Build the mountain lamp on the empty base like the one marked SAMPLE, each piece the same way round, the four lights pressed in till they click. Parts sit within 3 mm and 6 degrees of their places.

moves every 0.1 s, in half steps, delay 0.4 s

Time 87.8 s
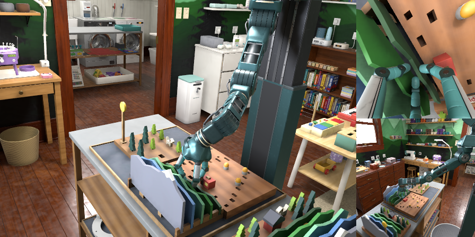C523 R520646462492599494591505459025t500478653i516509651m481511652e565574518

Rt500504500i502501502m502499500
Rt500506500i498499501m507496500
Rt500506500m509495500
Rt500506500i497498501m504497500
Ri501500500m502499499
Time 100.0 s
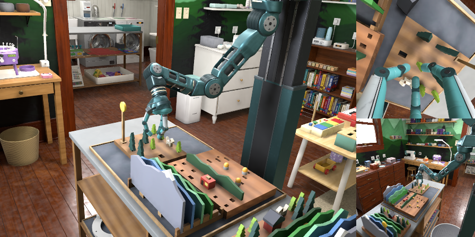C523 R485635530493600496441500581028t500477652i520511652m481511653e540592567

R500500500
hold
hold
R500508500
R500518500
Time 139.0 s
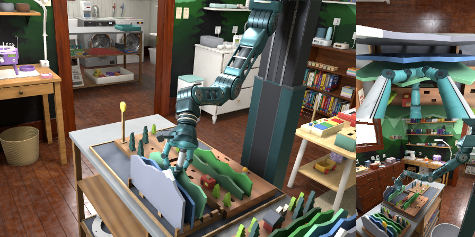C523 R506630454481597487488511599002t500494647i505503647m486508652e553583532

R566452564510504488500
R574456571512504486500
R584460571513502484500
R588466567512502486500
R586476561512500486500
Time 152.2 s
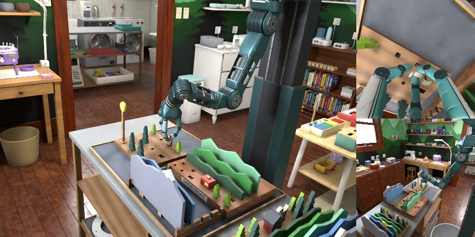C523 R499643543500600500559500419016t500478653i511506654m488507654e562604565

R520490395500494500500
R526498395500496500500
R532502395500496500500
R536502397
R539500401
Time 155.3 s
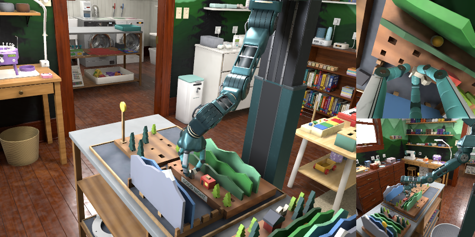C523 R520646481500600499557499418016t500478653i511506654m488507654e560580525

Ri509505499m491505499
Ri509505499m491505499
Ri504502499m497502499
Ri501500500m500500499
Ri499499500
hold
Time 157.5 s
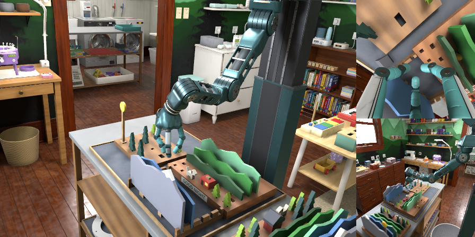C523 R497632494508599491588489455028t500478653i519511652m481511653e551587540

R449490542490462504500
R461498535492470504500
R469504527494478504500
R479514519496484502500
R488520512496490502500
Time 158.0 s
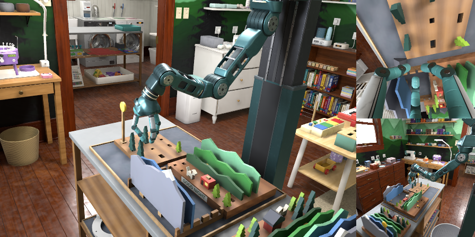C523 R479628508512598485599487498028t500478653i519511652m481511653e542588551

R496516506
hold
R500500500
hold
hold
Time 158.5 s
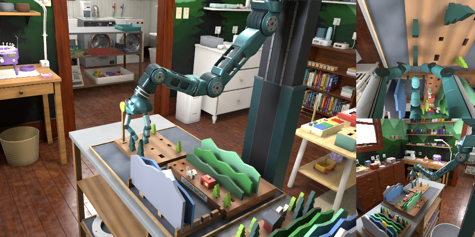C523 R474631512512598483599490512028t500478653i519511652m481511653e540589556

R500508500
R500518498
R500526498
R500526500
R500522500
R500514500
R500508500
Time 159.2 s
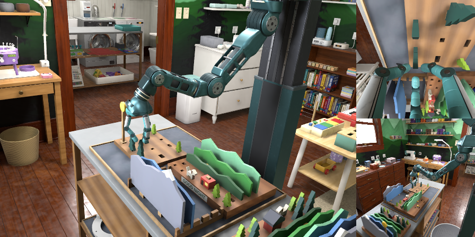C523 R474633512512598483599490511028t500478653i519511652m481511653e541589556

R500504500
R500502500
hold
hold
Rt500503500i498499500m503498500
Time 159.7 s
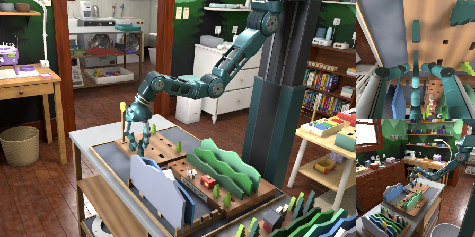C523 R474638512512598483599490511028t500478653i519511652m481511653e541590556

Rt500505500i493496500m505497500
Rt500505500i491495500
Rt500505500i496498500m505497500
Rt500505500i496498500m505497500
Rt500506497i493496496m508496496
Rt500516490i477487484m521488485
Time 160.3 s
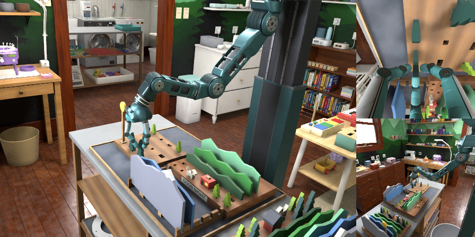C523 R474639512512598483599490511018t500482653i514508653m485509653e541590556

Rt500525483i467481472m529483474
Rt500523485i469483475m524486480
Rt500519489i474485481m511494493
Rt500520488i473484479
Rt500521488i473483479
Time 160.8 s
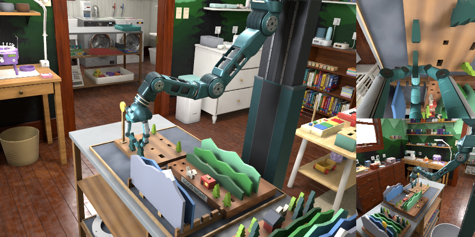C523 R474639512512598483599490511003t500486651i511506651m497502646e541590556

Ri473483479
R500498500i473483479
R500484500i474483479m509495494
R502468498i474483479m508496495
R508460492t501520488i474482479m508496495
R519460485t501520488i475482480m507496496
R535462469502500498500t501520488i475482480m507497496
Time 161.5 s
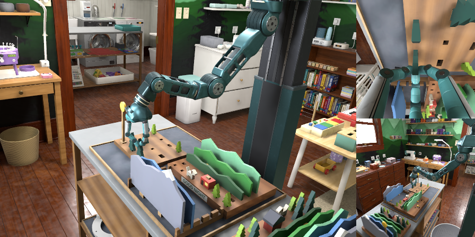C523 R474638512512598483599490511001t500487651i510506651m499501646e541590556

R554464456t501520488i475481479m507497496
R570468440502500498500t501520488i475481479m506497496
R584474433t501522486i474480477m508496495
R590476429500500496500t501524484i471478473m511495493
R592480429t501522486i474480477m507497496
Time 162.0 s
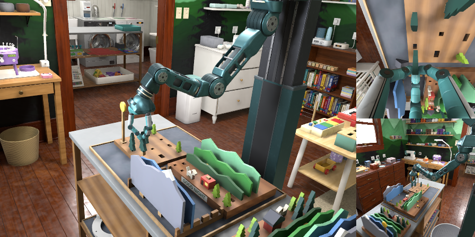C523 R479628507512598483599490511002t500487651i510506651m499501646e543590552

R592482429t501521487i475480477m505498497
R594484429502500498500t501521487i474480477m505498498
R594486429t501521487i474479477m505498498
R594490429t502522486i474479476m505498498
R594494429t502522486i474479476m504499498
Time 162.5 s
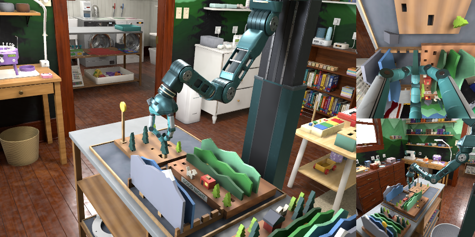C523 R503621489514598484599488511001t500487651i510506651m499501646e554591543

R594498429t502522486i474479476m504499498
R594506429t502522486i474478476m503499499
R590514429t502522486i474478476m503499499
R580518433498500502500t502522486i474478475m503500499
R570524438t502522486i474478475m503500499
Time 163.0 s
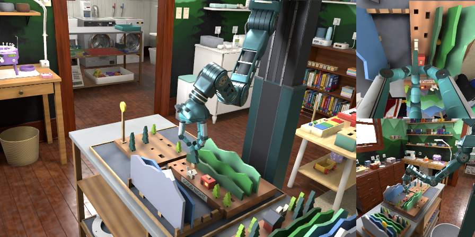C523 R528618470514598485599487511002t500487651i510506651m498501646e566589532

R554532452498500502500t502522486i474478475m502500500
R537536465498500502500t502524485i472477473m504499499
R521532481t502526482i469475469m508497496
R508526492t502529479i467474464m511495492
R502518500t502529479i467474465m512494492
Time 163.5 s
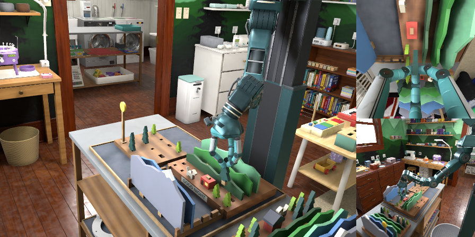C523 R550623452513598484599489511002t500487651i510506651m498501647e576584524

Rt502528481i469475468m511495493
Rt502528480i468474466m511495493
Rt502524484i473476473m504499498
R500500500t502521487i477478478m499502501
R502500498502500502500t502521487i475477477m499502502
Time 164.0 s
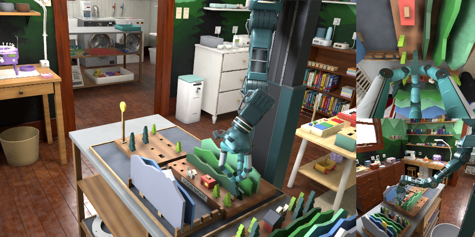C523 R554630448512598484599489511001t500487651i510506651m498501647e578584523

R502502496506500506500t502523485i473476473m500502501
R504502496508500506500t502524485i472475472m502500500
R504502496508500506500t502524484i472476472m504500498
R502502496508500506500t502524485i473476474m504499498
R504502496506500506500t502523485i474476474m504500497
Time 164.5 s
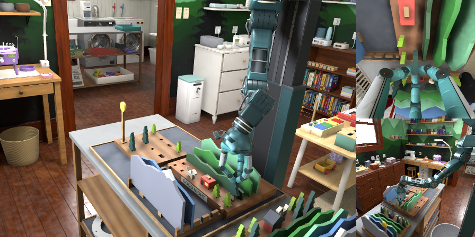C523 R554630448511598485599490511003t500487651i510506651m496502649e578584523

R502502498504500504500t502524484i473476473m504500498
R500502498t502525484i472475472m504499498
R500506500t502527481i469474467m505499497
R500510500t502527481i470474468m506498497
R500512500t502526482i471474470m507498496
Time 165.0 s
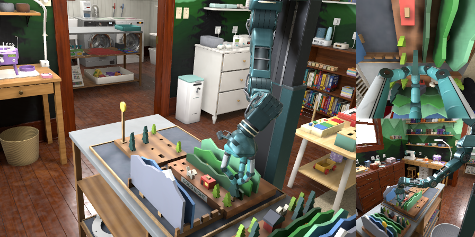C523 R555631447505599491599496510003t500487651i510506651m497502648e580580519

R500510500t502527482i471474469m507498496
R500510502t503527481i470474467m508497495
R500510502t503528481i469473467m508497495
R500510500t503528480i469473466m509497495
R500510500t503529479i468473465m509497494
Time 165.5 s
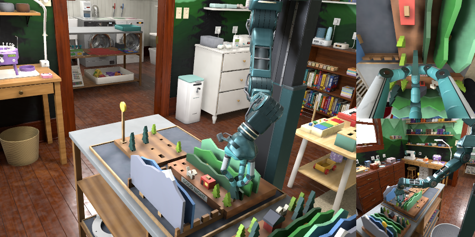C523 R555634447505599491599496510002t500487650i510506651m497502648e580580519

R500506500t503529479i468473464m509497494
Rt503529479i468472464m509497494
Rt503530478i467472463m509497494
Rt503530478i467472463m509497494
Rt502524485i471479473m507498496
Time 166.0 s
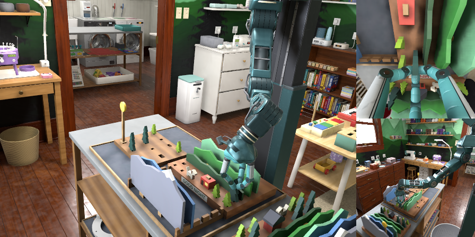C523 R555636447505599491599496510002t500487650i510506650m498501648e580580519

Rt501508496i490491493m502499499
Rt500499500i500500501m499500500
Rt500499500i501500500m499501500
Rt500499500i501501500m498501500
Rt500499499i501501499m498501500
Rt500495499i505503499m493504501
Rt500492501i507504501m488507503
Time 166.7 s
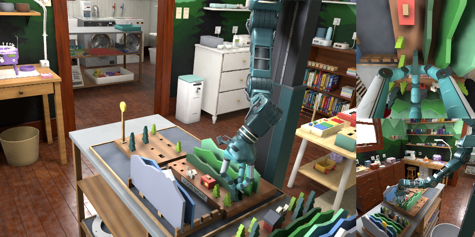C523 R555636447505599491599496510005t500485651i512507652m497502648e580580519

Rm488507503
Rt500498501m491505503
R498496500t500500501m495503502
R500482500
R498468500m498501501
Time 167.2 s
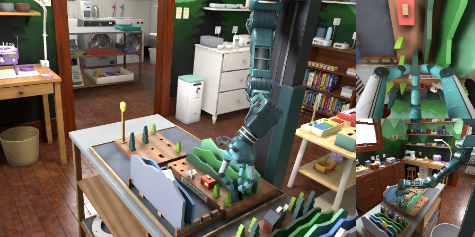C523 R555636447505599492599496510021t500478651i517510651m488507650e580580519

R494464502500502498500
R486468506500506498500
R474474505500510500500
R460476505498514502500
R440478504494518502500
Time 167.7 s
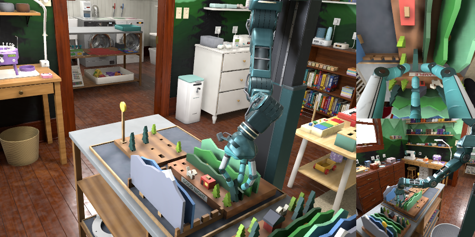C523 R555631447506599491599495510028t500477652i520511652m481511652e580580519

R422478503492522500500
R402478503490526500500
R388480502488528502500
R382480502486530502500
R386482504486528502500
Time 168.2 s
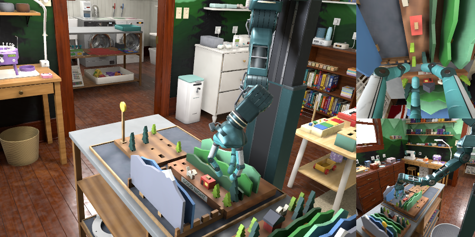C523 R541624448504599487600496495029t500477652i520511652m481511652e573577518

R398486505486524502500
R410490505486522502500
R426498505488518502500
R442504504490514502500
R462514505492508500500
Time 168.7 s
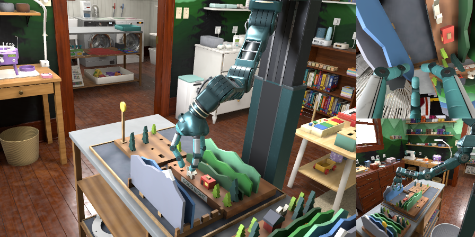C523 R511619449499597475595494471029t500477652i520511652m481511652e558568517

R478518503494504500500
R490514502
R498504500
hold
hold
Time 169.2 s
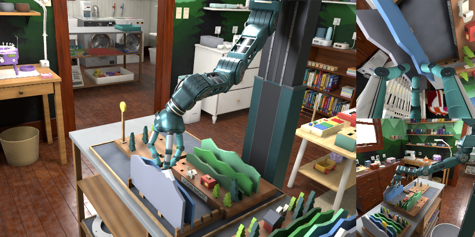C523 R498621450496594467592491461029t500477652i520511652m481511652e551563518

R500510500500500502500
R500520500
R502526500
R500524500
R500520500
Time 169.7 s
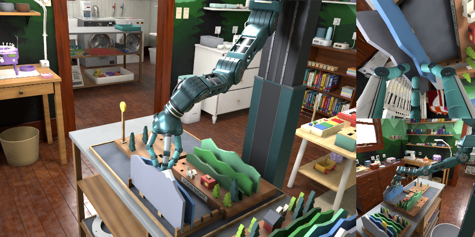C523 R497623450495594466592491461029t500477652i520511652m481511652e551564518

R500514500
R500508500
R500504500
hold
hold
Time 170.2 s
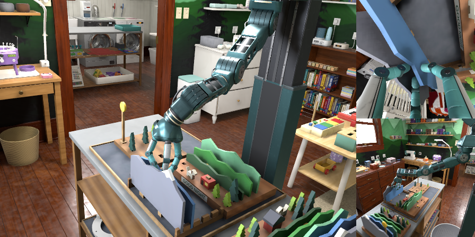C523 R497629450494594466592491461029t500477652i520511652m481511652e550563518

hold
Rt500506500i496498500m505497500
Rt500511500i491495500m509495500
Rt500504498i495497498m506497497
Rt500514493i481489490m519489489
Rt500503500i500500501m503498500
Rt500509497i486492493m511493494
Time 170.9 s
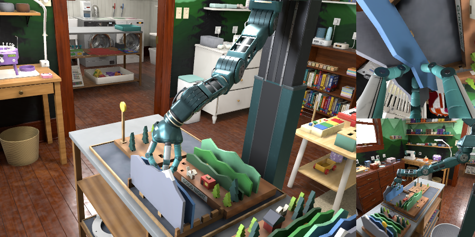C523 R497629450494594466592492461027t500478653i519511652m481511653e550562518

Rt500517490i471483479m523487483
Rt500525481i461478464m533482469
Rt500521485i462478466m528484475
Rt500519487i464479469m527486476
Rt500520486i463479467m528486475
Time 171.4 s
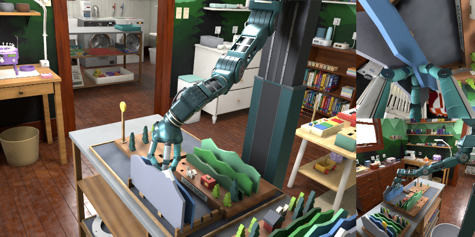C523 R497629450494594466592491461008t500490650i514508652m491505650e550562518

Ri462478467m528486475
Ri462478466m528486475
R498492500t501520486m528486475
R498478500t501520486m529487475
R498468500t501520486m529487475
R502466500t501519486m529487475
R506474502t501519486i462478465m529488475
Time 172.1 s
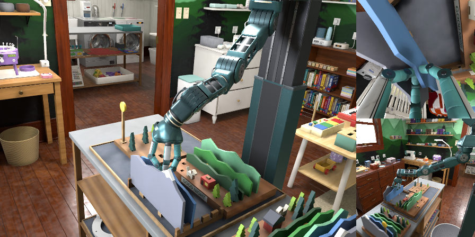C523 R497629450495594467592491461003t500493648i514508652m494503648e550562518

R514484506502502500500t500521484i463479467m528484473
R524488513t500521485
R535490521
R545490530
R553488536
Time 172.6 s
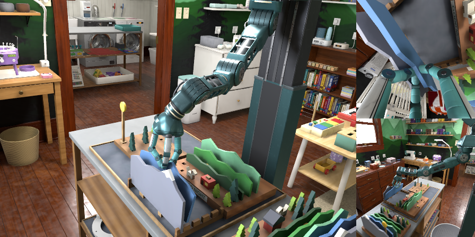C523 R498622450494594467592492461002t500494648i514508652m495503648e552566519

R553488538
R547490536
R539492527500498500500
R529494521
R520496515
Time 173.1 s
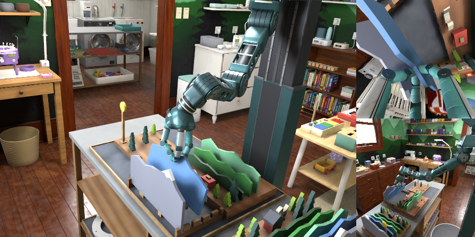C523 R507620456494594467591492460002t500494648i514508652m495503648e558578525

R508498506500500498500
hold
hold
hold
R500500500
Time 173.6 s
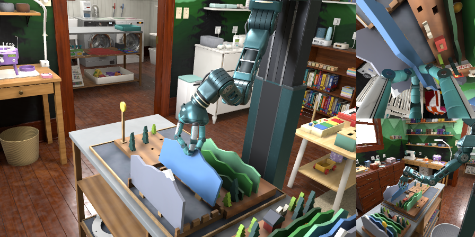C523 R517618463494594467592492461002t500494648i514508652m495503648e564587530

hold
Re502492504
Re504484506
Re504480508
Re506480508
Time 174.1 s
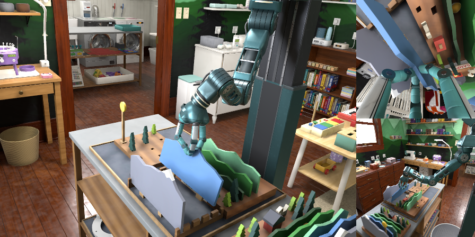C523 R517618463495594467592492461002t500494648i514508652m495503648e564587530

Re506476510
Re506472510
R500500500e506470508
Re506470508
Re504468508
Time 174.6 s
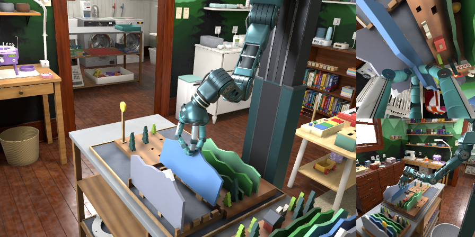C523 R517618463495594467592492461002t500494648i514508652m495503648e565581532

Re504466508
Re504464506
Re504464506
Re502464504
Re502466504
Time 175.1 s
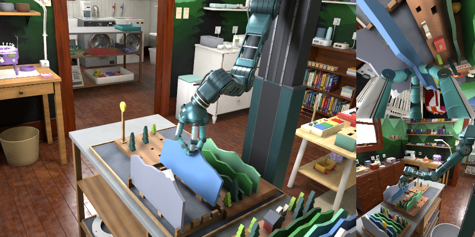C523 R517618463495594467592491461002t500494648i514508652m495503648e566572534

R500496502e502472502
Re502480502
Re502486502
R500498500
hold
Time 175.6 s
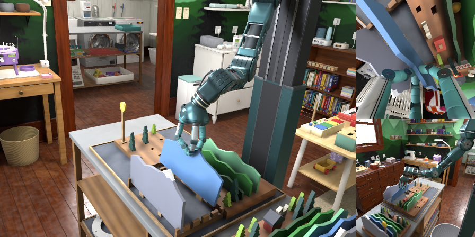C523 R517618463495594467592491461002t500494648i514508652m495503648e566563535

hold
hold
R504494496500508500500
R508490494498516498500
R514486488498524494500
R521482485500530492500
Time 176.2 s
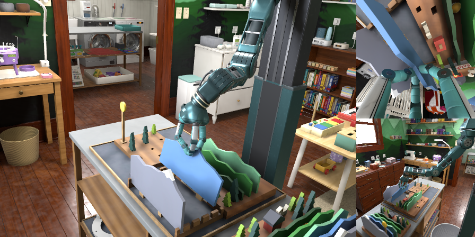C523 R517618463495594467592491461002t500494648i514508652m495503648e566561535

R525476479500538490500
R529474479498546490500
R531472477498548490500
R533470479498550490500
R533468479498550490500
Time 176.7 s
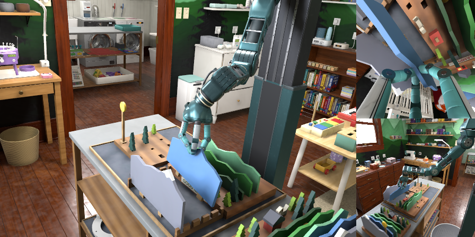C523 R520616461492594467583488446002t500494648i514508652m495503648e566558530

R533470481498550490500
R533470481496550490500
R533472483496550490500
R533472485496550490500
R533472485494550492500
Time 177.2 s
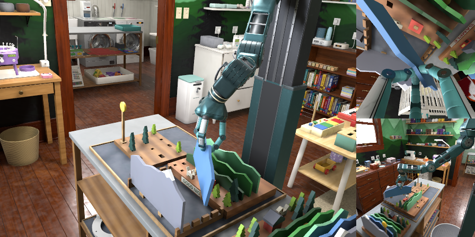C523 R528609455487595470550481416002t500494648i514508652m495503648e567547519

R531474485494550494500
R528478487494550494500
R526480489492550492500
R524484489492550492500
R524486491492550494500
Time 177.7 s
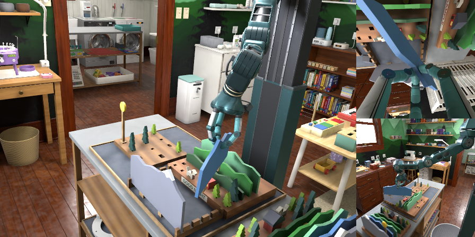C523 R538601450480595475500474403002t500494648i514508652m495503648e568532510

R524490495494550496500
R522496497494550496500
R522496497492550496500
R522500499492550496500
R522500503492550496500
